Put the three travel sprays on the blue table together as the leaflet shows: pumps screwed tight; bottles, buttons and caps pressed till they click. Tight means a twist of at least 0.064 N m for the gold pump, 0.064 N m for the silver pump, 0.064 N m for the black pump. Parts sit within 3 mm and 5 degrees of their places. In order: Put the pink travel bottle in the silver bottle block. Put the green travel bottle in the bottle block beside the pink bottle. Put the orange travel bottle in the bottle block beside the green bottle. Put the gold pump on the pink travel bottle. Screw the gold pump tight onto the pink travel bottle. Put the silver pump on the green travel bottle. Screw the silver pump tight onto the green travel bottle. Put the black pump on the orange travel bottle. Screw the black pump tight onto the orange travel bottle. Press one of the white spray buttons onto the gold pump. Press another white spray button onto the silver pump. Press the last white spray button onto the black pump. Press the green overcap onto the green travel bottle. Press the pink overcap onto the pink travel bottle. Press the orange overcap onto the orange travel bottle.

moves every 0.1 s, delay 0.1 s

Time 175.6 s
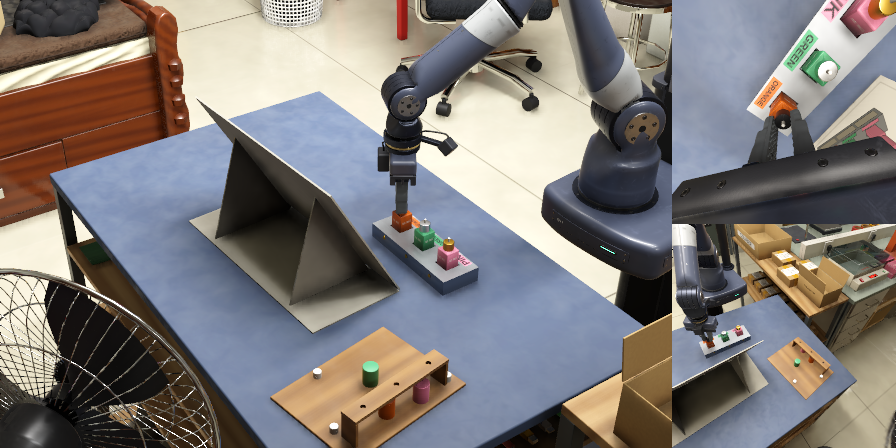C535 R528769648500600500497500400019e588653660

hold
R502505500501521500500
R502505500501543500500
R503505500500552499500
R502504500500552499500
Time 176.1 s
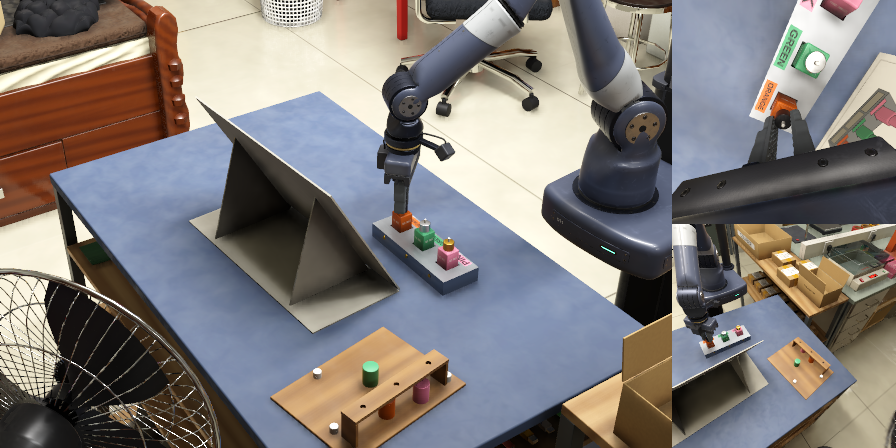C535 R528769648499600500466500406019e588653659

R502504499500552499500
R502504499500552499500
R502504499500551499500
R501504498500552500500
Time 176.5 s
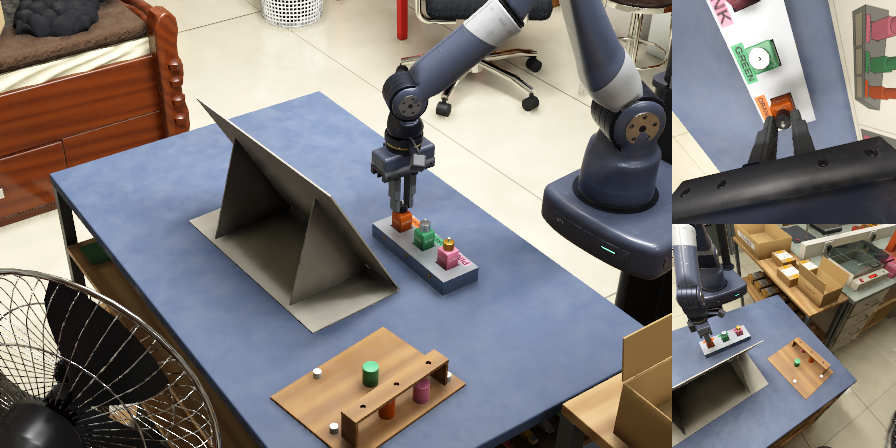C535 R528769649500600500410500457019e588653660

R501504498500552499500
R501504498500552499500
R500504498500552500500
R500504498500552500500
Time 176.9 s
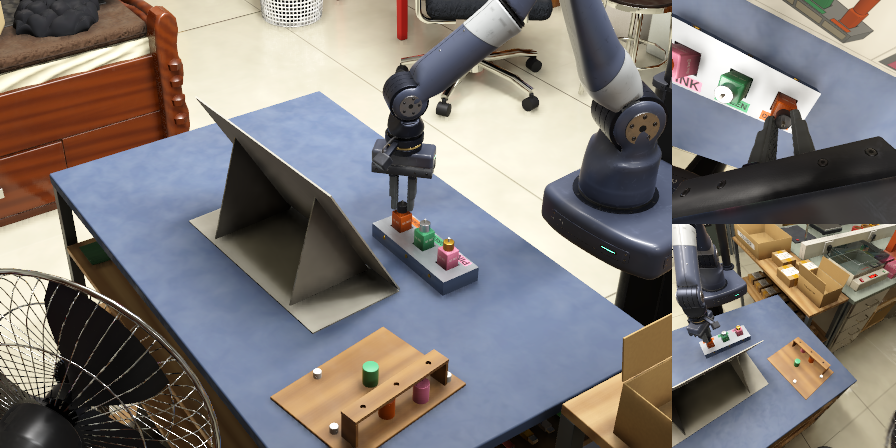C535 R529769649500600500406500533019e588652659

R499504498500552500500
R499504499500552500500
R499504499500552500500
R498504499500553500500
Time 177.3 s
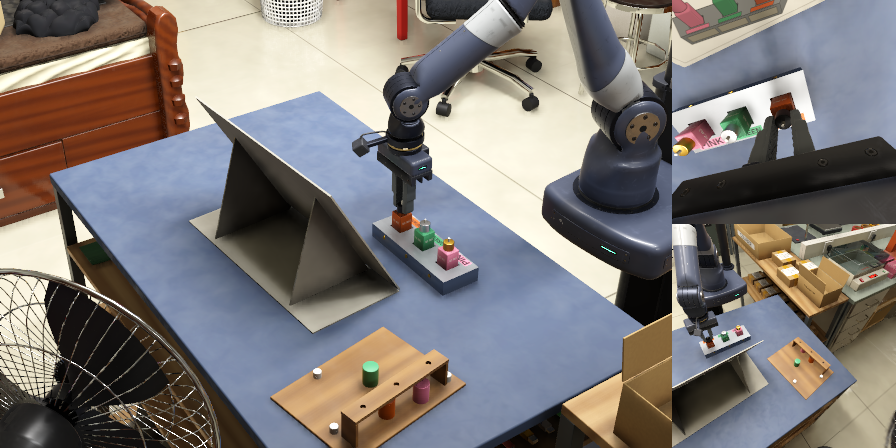C535 R529769649500600500456500590019e588653659

R498504500500552500500
R498504500501551501500
R498504500501552501500
R498503501501552500500
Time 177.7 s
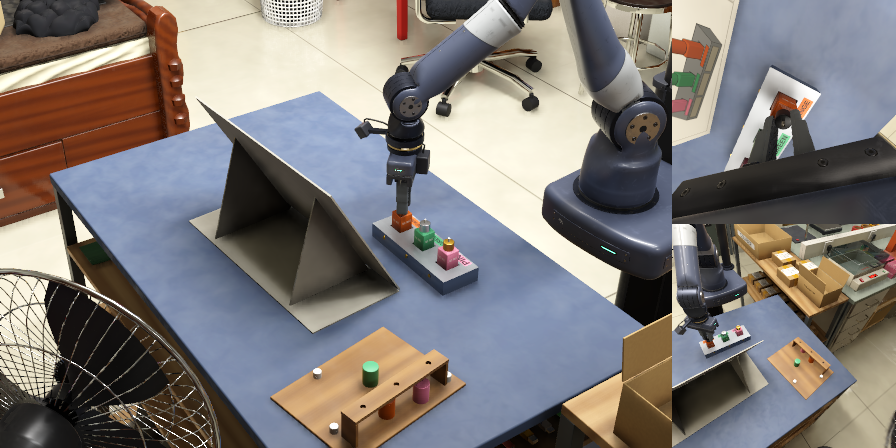C535 R529769648501600500532500595019e588653659

R498503501501552500500
R499503502501552501500
R499503502501552500500
R499503502501553500500
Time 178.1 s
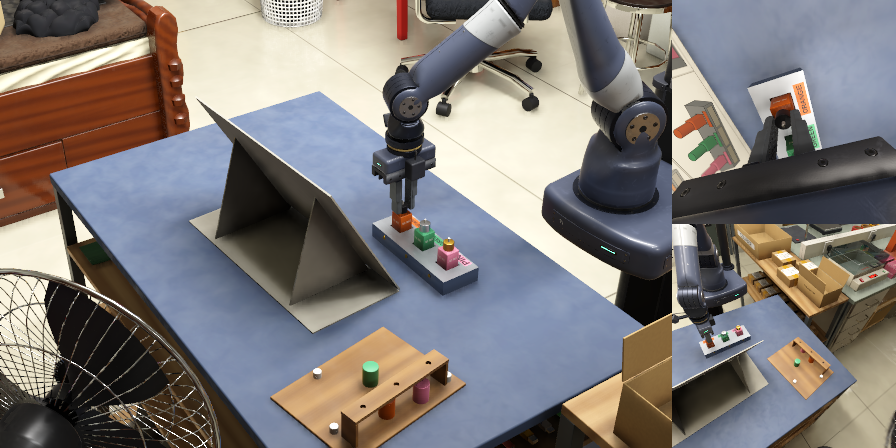C535 R529769648500600499589500545019e588653659

R500503502501552500500
R500503502501551500500
R501503502501552500500
R501503502501552500500
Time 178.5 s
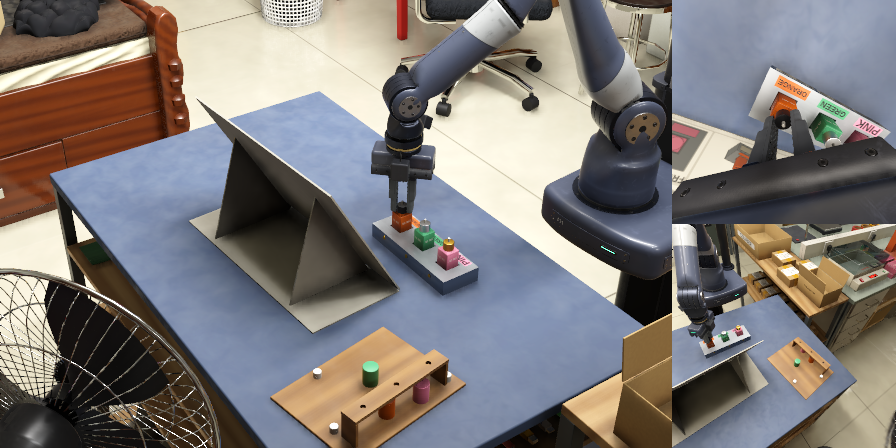C535 R528769648500600499595500469019e588653659

R501503502501552499500
R502503502501549499510
R502503502501530499508
R501501501501510500500
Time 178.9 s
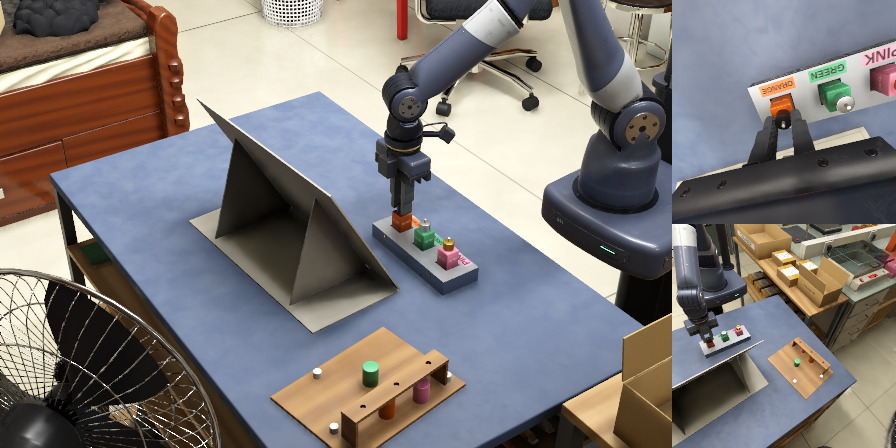C535 R528769648500600499546500411023e588653659

hold
R500499500500497500500
R500500500499479500500
R500500500499459500500
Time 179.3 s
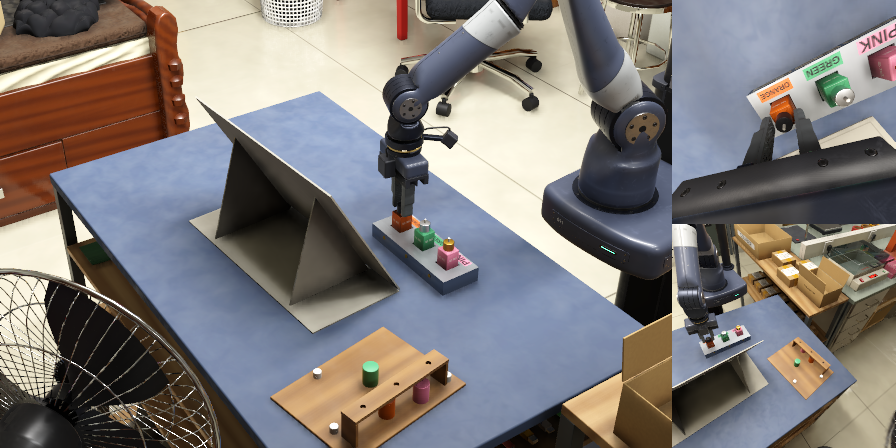C535 R528770648500600500540500408027e588653659

R501500501500450500500
R501500501500449500500
R500500500499449500500
R500499500499448500500
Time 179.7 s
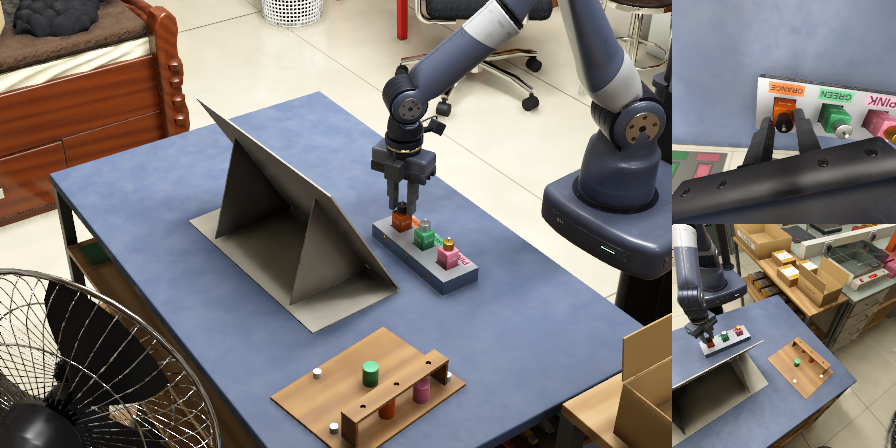C535 R528770648500600500589500455027e588653659

R500499500500449500500
R501500500500449500500
R501500500499449500500
R500500501499449500500
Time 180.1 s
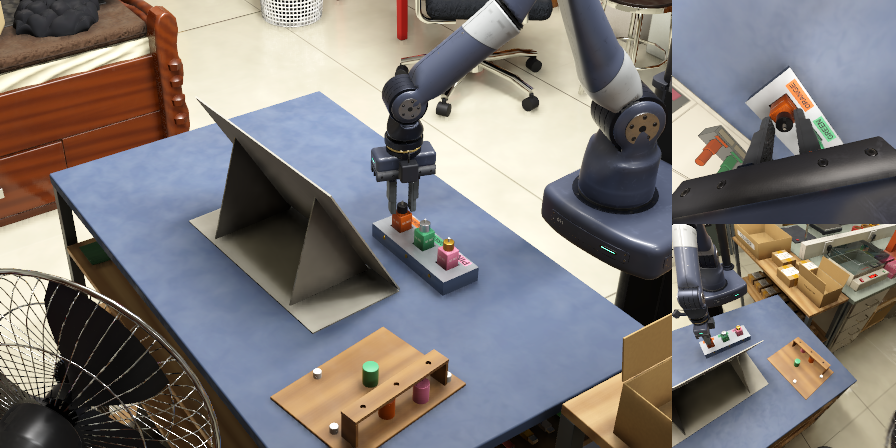C535 R528770648500600500595500531027e587653659

R500499501500449500500
R500499500500448500500
R501500500499449500500
R501500500499450500500
